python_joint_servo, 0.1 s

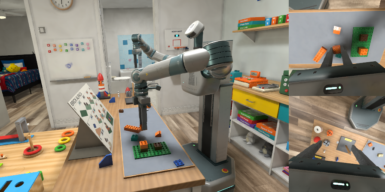R joints 151 81 -114 121 -62 116 -135, 363 -471 1050, 0 0 -100, 0 100 0, 128. L joints 113 47 -120 103 102 -74 47, 601 303 837, 0 0 -100, 5 100 0, 30. Torso joints 558. Base. Camera 858 1078 1224, -32 -91 -27, -94 34 -5
right.servo_j([2.634, 1.415, -1.992, 2.116, -1.083, 2.018, -2.362])
right.gripper.move(0.128)
left.servo_j([1.971, 0.824, -2.092, 1.800, 1.788, -1.296, 0.828])
left.gripper.move(0.030)
torso.move(0.558)
base.move(0.000, 0.000, 0.000)

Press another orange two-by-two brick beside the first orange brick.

right.servo_j([2.633, 1.415, -1.992, 2.116, -1.085, 2.017, -2.361])
left.servo_j([2.000, 0.966, -2.122, 1.782, 1.771, -1.333, 0.608])
left.gripper.move(0.020)
